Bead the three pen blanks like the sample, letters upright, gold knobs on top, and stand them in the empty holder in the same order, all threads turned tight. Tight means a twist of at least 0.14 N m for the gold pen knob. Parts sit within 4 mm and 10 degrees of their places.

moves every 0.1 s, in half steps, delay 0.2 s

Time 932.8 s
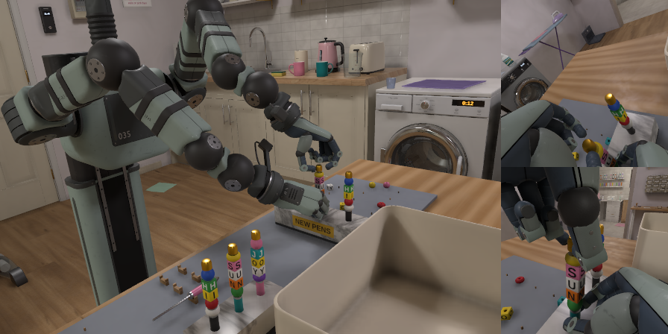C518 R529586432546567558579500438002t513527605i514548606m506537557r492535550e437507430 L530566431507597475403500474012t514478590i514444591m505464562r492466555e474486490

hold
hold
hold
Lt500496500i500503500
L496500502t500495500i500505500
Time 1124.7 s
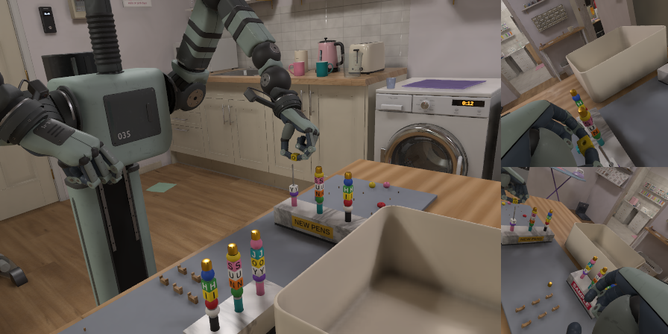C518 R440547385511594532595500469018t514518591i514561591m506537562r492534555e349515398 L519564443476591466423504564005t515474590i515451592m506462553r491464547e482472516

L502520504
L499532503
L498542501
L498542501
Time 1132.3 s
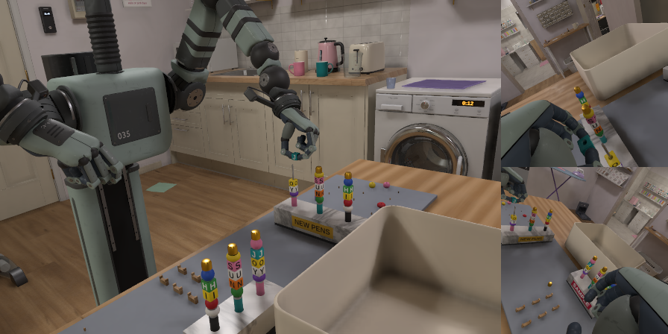C518 R440547384511594532595500469018t514518591i514561591m506537562r492534555e349515398 L519563443477591466421504562004t515474590i515451592m506463553r491464547e483472517

L498522501
L502526504
L502532504
L499534503t500495498i501505497
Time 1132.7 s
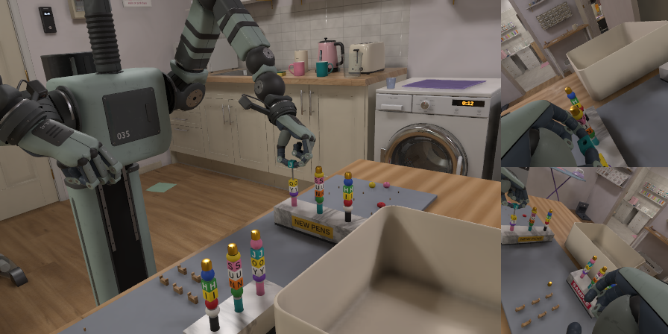C518 R440547384511594532595500469018t514518591i514561591m506537562r492534555e349515398 L517567441479592466421505562004t515474590i515451592m506463553r491464547e482473513

L499524503t500498499i500502499
Lt500501500i500499500
hold
Lt500501500i500499500
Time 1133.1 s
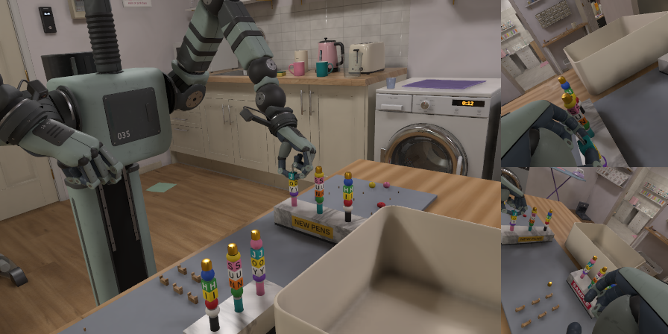C518 R440547384511594532595500469018t514518591i514561591m506537562r492534555e349515398 L518573441479592466421505562005t515474590i515451592m506463553r491464547e485476511

Lt500501500i500499500
Lt500504500i500497499
Lt500507500i499491499m500501503r500501502
Lt500505500i499493499m500500505r500501504
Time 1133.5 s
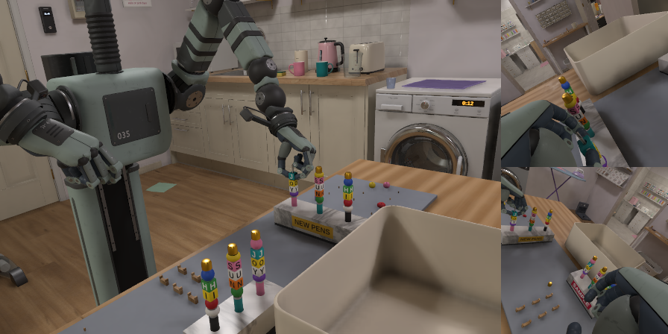C518 R440547384511594532595500469018t514518591i514561591m506537562r492534555e349515398 L518573441479591466421505562007t514475591i515449593m506463553r491464547e485476511

Lt499502500m500500505r500500505
Lt500498500m499500505r500501505
Lt500498500m499500505r500501504
Lr500501504
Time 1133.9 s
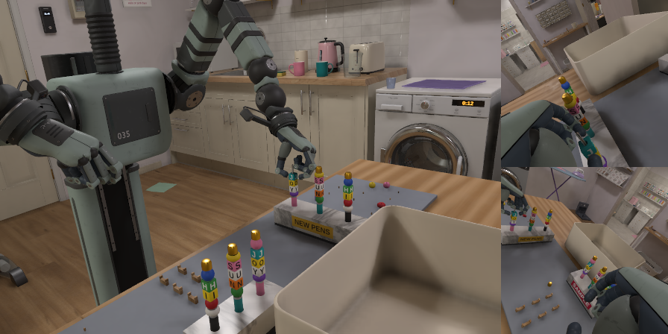C518 R440547384511594532595500469018t514518591i514561591m506537562r492534555e349515398 L518573441479591466421505562016t514481591i514442591m506463558r491465551e485476511

hold
hold
L517486521t500501500i500499500e501496511
L537478540e510492531
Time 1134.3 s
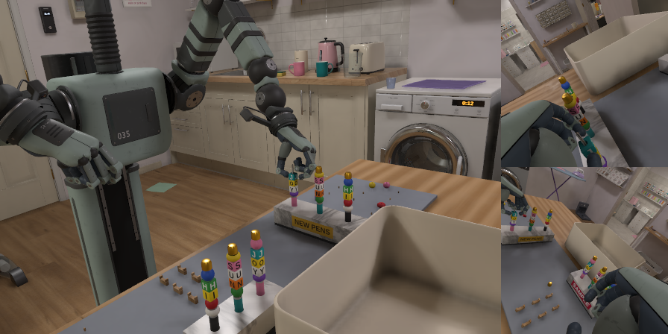C518 R440547384511594532595500469018t514518591i514561591m506537562r492534555e349515398 L518573441479591466421505562014t514479591i514442591m505463562r491466555e485476511

L564494556
L590520563499504503500t500501500
L605538567
L608542568501504502500
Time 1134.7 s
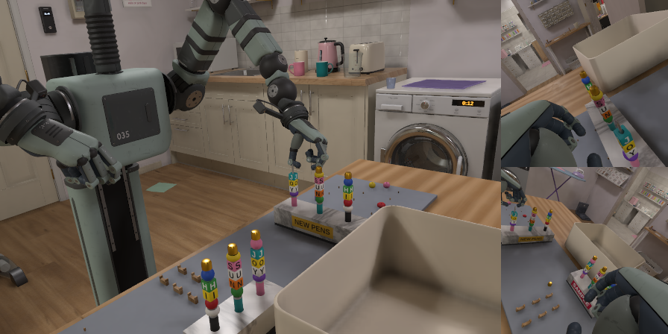C518 R440547384511594532595500469018t514518591i514561591m506537562r492534555e350515398 L527571450478591466422505562015t514480590i514441592m505463562r491466555e488476516

L607540570501506502500
L607540570499506503500
L607540570499504503500
L606540569501504502500
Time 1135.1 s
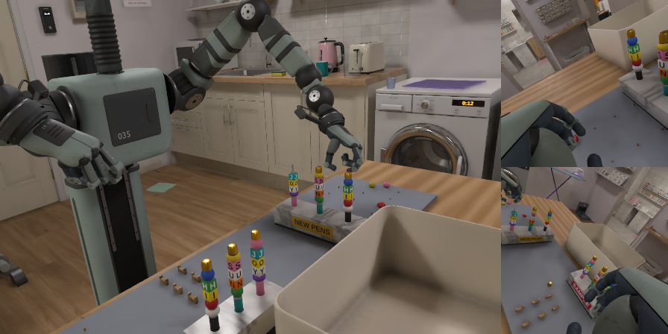C518 R440547384511594532595500469018t514518591i514561591m506537562r492534555e349515398 L551580464475591467424503565016t514480590i514441592m505463562r491466555e504486525

L605540565501504502500
L598538561499504503500
L577528549501502502500
L552518535
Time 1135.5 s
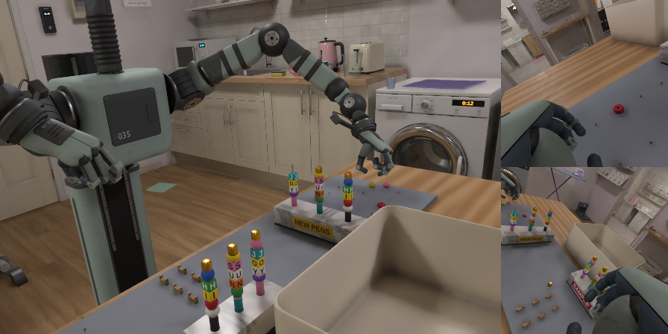C518 R440547384511594532595500469018t514518591i514561591m506537562r492534555e349515398 L573589478472591469426501568016t514480590i514441592m505463562r491466555e517504533

L526506516
hold
hold
hold
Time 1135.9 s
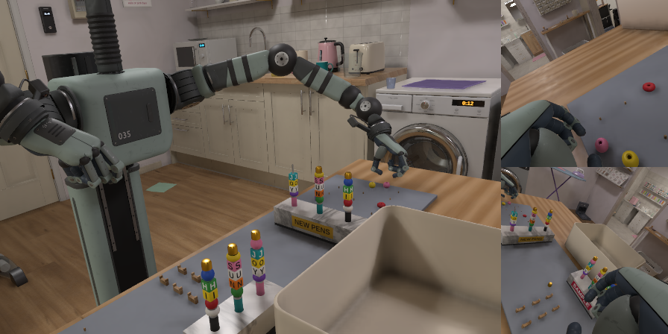C518 R440547385511594532595500469018t514518591i514561591m506537562r492534555e349515398 L583593485471591469427500568016t514480590i514441592m505463562r491466555e522518538

hold
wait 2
L497496499
hold
hold
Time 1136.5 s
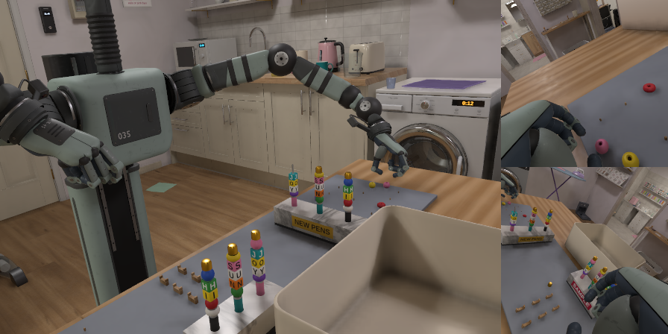C518 R440547384511594532595500469018t514518591i514561591m506537562r492534555e349515398 L583593485471591469427500568016t514480590i514441592m505463562r491466555e522518538

hold
L493514490
L489528481
L490532485
L495528494
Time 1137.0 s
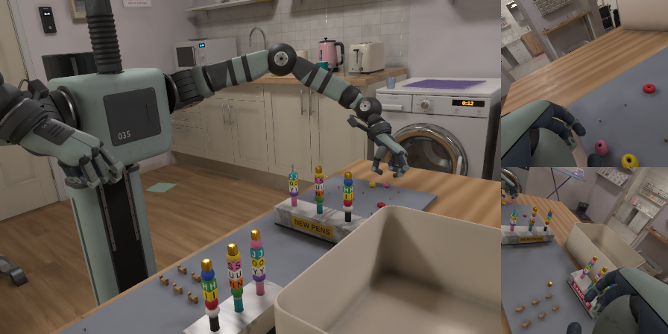C518 R440547385511594532595500469018t514518591i514561591m506537562r492534555e349515398 L583594484471591469427500568016t514480590i514441592m505463562r491466555e522518537

hold
L498504501
hold
Lt500498500i500502500
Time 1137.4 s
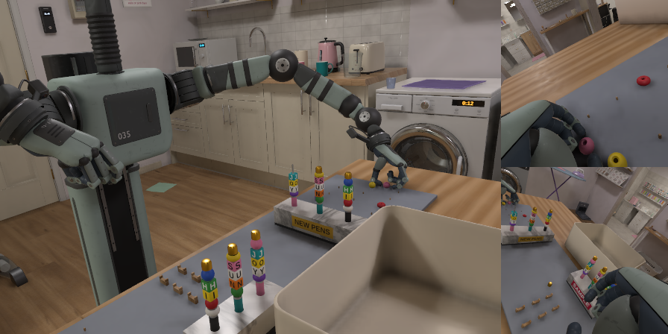C518 R440547384511594532595500469018t514518591i514561591m506537562r492534555e349515398 L582600481471591469427500568016t514480590i514441591m505463562r491466555e523522535

Lt500495500i500505500
hold
Li501505500
Li501505500
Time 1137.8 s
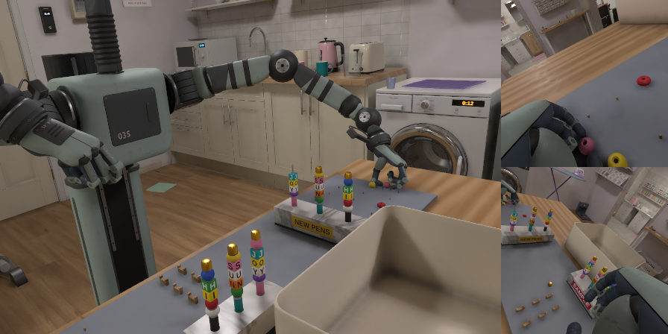C518 R440547384511594532595500469018t514518591i514561591m506537562r492534555e349515398 L582600481472591469427500568014t514479591i514442591m505463562r491466555e523522535

Lt501499500i501505500
Lt500498500i500505500
Lt500497500i500505500
Lt500500499i500501499
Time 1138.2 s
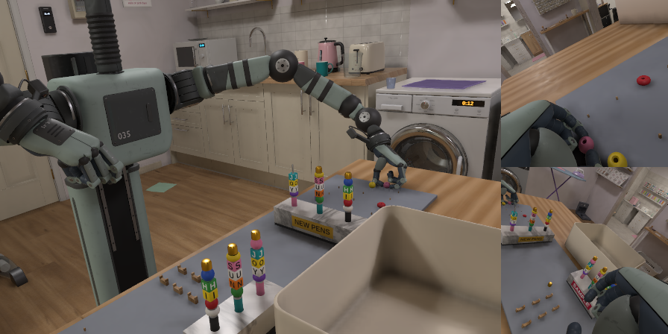C518 R440547384511594532595500469018t514518591i514561591m506537562r492534555e349515398 L582600481471591469427500568007t514475590i515448592m505463562r491466555e523522535

Lt500497498i500503498m500500498r500500498
Li501503497m500500497
Lt501496499i501504499r500500497
Lt500498500i500503500m500500497
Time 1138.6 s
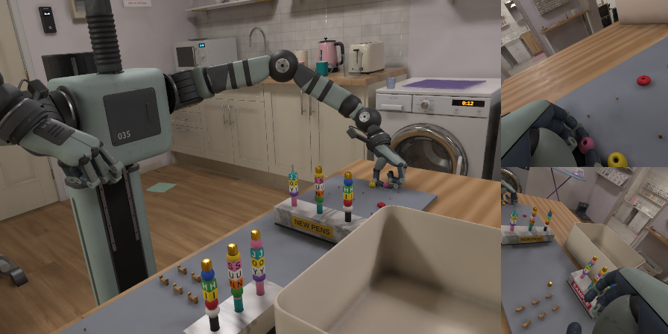C518 R440547384511594532595500469018t514518591i514561591m506537562r492534555e349515398 L582600481471591469427500568006t514475590i515450592m505463562r491466555e523522535

Li500502500r500500498
Lr500500498
L498496501
L498488501
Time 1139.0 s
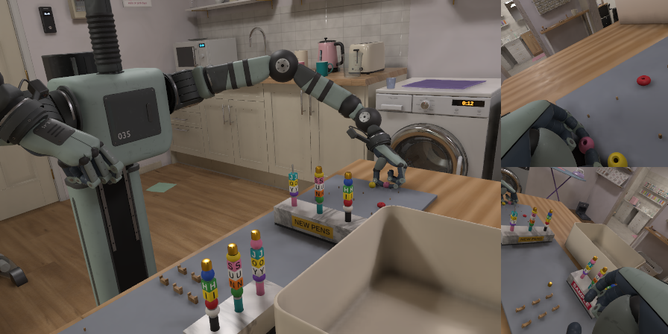C518 R440547384511594532595500469018t514518591i514561591m506537562r492534555e349515398 L582600481471591469427500568005t514475590i515450592m505463558r491466552e523522535

L496478500
L487460495
L471446485501502502500
L440442467
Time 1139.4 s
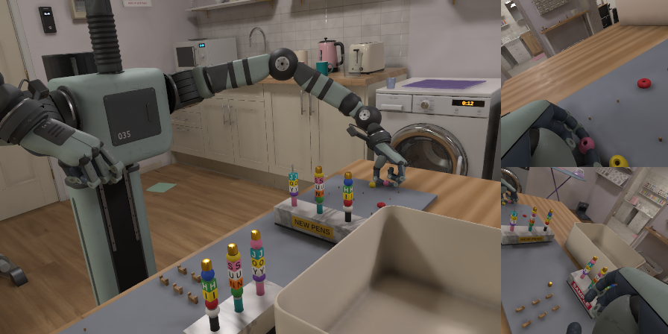C518 R440547384511594532595500469018t514518591i514561591m506537562r492534555e349515398 L582598481471591469427500568006t514475591i515450592m505463557r491466551e522520535

L411446449501500502500
L397448443504500503500
L397450443
L397452443504500503500
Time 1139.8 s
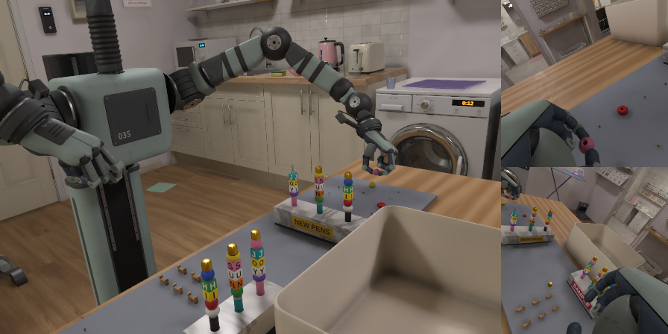C518 R440547385511594532595500469018t514518591i514561591m506537562r492534555e349515398 L570587474470590469427499568006t514475591i515450592m505463557r491466551e517504532

L398452445504500503500
L397450443504500503500
L399450442502500504500
L400452444503500505500
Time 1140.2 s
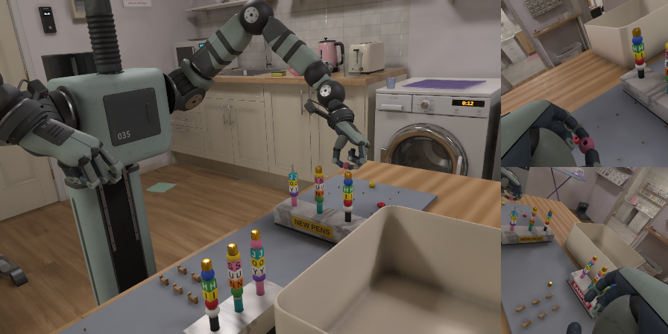C518 R440547384511594532595500469018t514518591i514561591m506537562r492534555e349515398 L549577462469591472427496568006t514475591i515450592m505463557r491466551e504487525

L406456448
L425464459504502503500
L449474472
L474488488
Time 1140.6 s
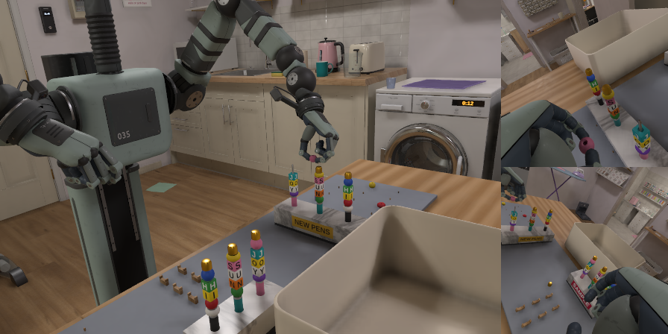C518 R440547384511594532595500469018t514518591i514561591m506537562r492534555e350515398 L527567449466590473427493568006t514475591i515450592m505463557r491466551e490476519

L493496499
hold
hold
L499498503
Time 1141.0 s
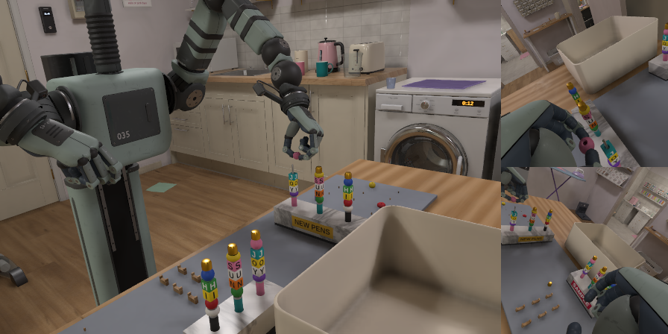C518 R440547384511594532595500469018t514518591i514561591m506537562r492534555e350515398 L520563445466590475428492568006t514475591i515450592m505463557r491466551e485473517

hold
L494500496
L485502487503498501500
L483504484
